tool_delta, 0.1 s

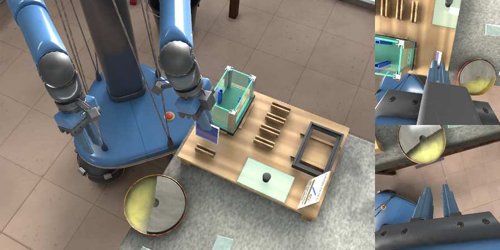R -264 911 500, 18 93 -33, -55 -19 -81, 22. L 22 907 553, 30 94 -17, -47 -1 -88, 3. Base. Camera 1091, -3 85 52, 100 3 0

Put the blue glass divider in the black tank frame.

R500500500 L515478459501497500497 B500500500
